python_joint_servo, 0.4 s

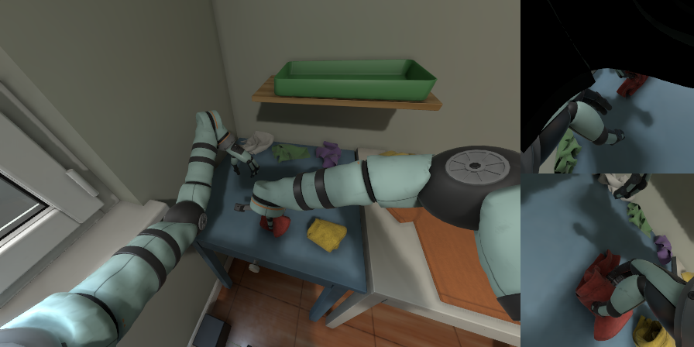R joints 117 13 -106 81 -123 71 -97, 509 112 766, -20 1 -98, 98 -2 -20, 35, tips 13 16 104, 18 63 105, 3 63 105. L joints 69 20 22 61 150 163 27, 624 238 842, 0 0 -100, 0 100 0, 40, tips 13 -13 104, 18 -65 105, 4 -66 105. Torso joints 145. Base. Head 17 29. Camera 218 28 1258, 68 26 -68, 29 -96 -8
right.servo_j([2.039, 0.225, -1.856, 1.421, -2.144, 1.247, -1.698])
right.gripper.move(0.035)
right.move_thumb(0.013, 0.016, 0.104)
right.move_index(0.018, 0.063, 0.105)
right.move_middle(0.003, 0.063, 0.105)
left.servo_j([1.212, 0.356, 0.378, 1.070, 2.611, 2.841, 0.469])
left.gripper.move(0.040)
left.move_thumb(0.013, -0.013, 0.104)
left.move_index(0.018, -0.065, 0.105)
left.move_middle(0.004, -0.066, 0.105)
torso.move(0.145)
base.move(0.000, 0.000, 0.000)
head.move(0.300, 0.500)

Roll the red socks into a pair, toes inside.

right.servo_j([1.972, 0.218, -1.784, 1.218, -1.888, 1.287, -2.040])
right.gripper.move(0.022)
right.move_thumb(0.013, 0.022, 0.104)
right.move_index(0.018, 0.056, 0.105)
right.move_middle(0.003, 0.055, 0.105)
left.move_index(0.018, -0.064, 0.105)
